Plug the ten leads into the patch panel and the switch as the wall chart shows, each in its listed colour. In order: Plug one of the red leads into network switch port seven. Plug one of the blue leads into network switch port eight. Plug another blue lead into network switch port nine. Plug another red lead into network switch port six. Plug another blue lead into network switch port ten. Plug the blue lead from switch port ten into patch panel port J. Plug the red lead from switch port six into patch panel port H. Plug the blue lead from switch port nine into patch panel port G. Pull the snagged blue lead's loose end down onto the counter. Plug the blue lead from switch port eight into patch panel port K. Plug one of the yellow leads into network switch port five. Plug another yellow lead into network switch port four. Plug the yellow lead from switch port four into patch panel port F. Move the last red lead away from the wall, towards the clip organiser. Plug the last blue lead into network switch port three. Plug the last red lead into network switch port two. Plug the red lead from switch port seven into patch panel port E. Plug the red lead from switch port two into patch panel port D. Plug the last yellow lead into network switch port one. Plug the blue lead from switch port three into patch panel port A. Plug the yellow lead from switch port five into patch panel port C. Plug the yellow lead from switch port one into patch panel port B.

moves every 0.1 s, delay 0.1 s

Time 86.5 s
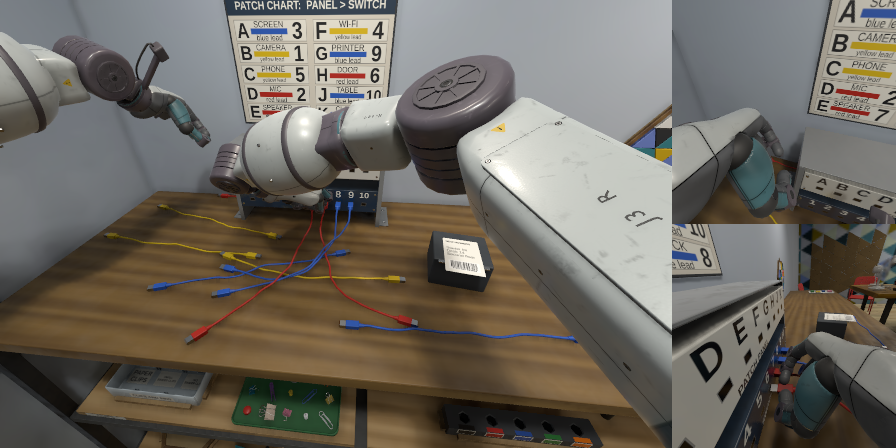C535 R483599413516582555598495479000t523542633i531570636m509556578e533523328 L416556421549584523542500409014t524466633i526418635m509446593e357519278 E495534

R500501506
R501501506t504516493i503485492
R501501505t504518492i502483490
Rt505519490i502481488
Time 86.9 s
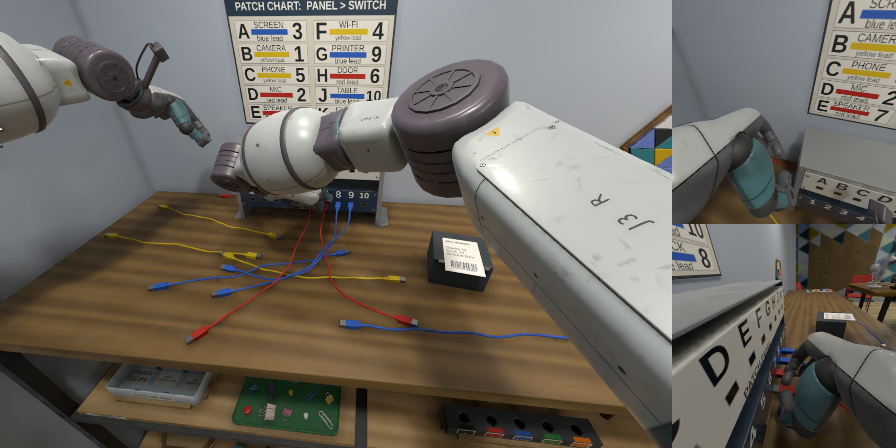C534 R483598415517582555597495478001t522542633i528570636m509556578e532524329 L416556421549584523542500409014t524466633i526418635m509446593e357519278 E495534

Rt506522489i504479487
Rt506522488i504479486
Rt506521489i503480487
hold
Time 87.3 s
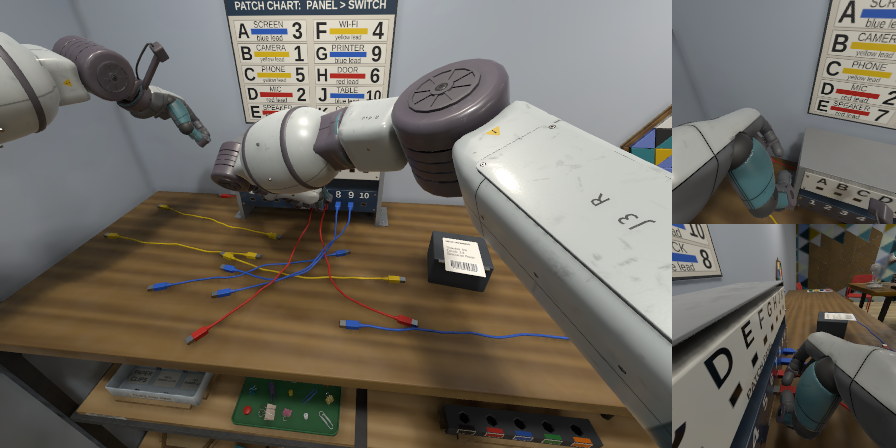C535 R483598415517582555597495478001t521542633i528570636m509556578e532524328 L416556421549584523542500409014t524466633i526418635m509446593e357519278 E495534

Rt507522488i504479486
hold
hold
R500503504
R500503506499502501500e497509501
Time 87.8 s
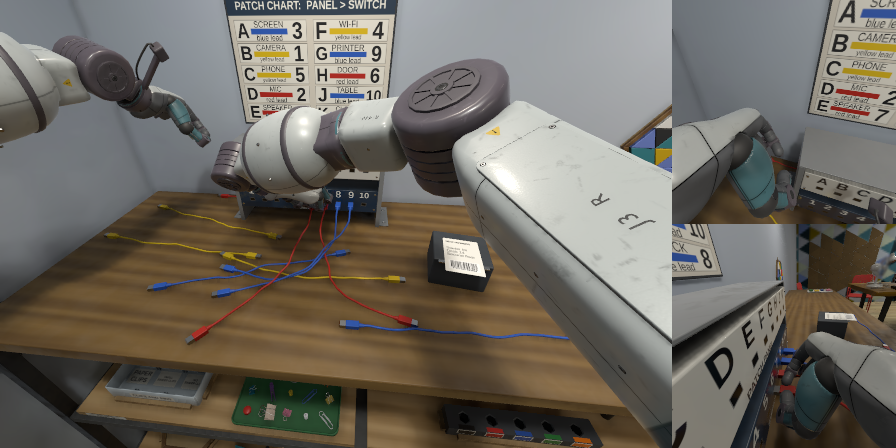C535 R483598415516582555597495478001t522542633i528570637m509556578e532524328 L416556421549584523542500409014t524466633i526418635m509446593e357519278 E495534

R501504508e498513502
R501504510e498513502
R501504511e499513502
R501505511e499514502
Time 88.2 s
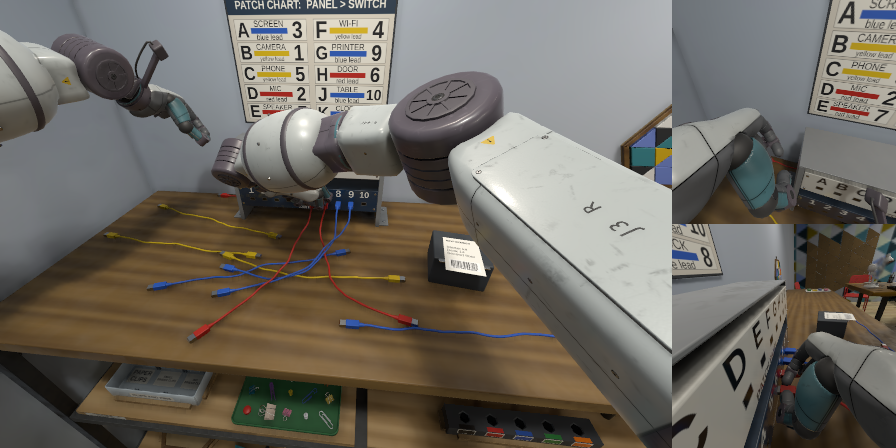C535 R483597417517582554597496476001t521542633i527570637m509556578e532526329 L416556421549584523542500409014t524466633i526418635m509446593e357519278 E495534

R501505509t506522488e499511502
Re499505501
hold
hold
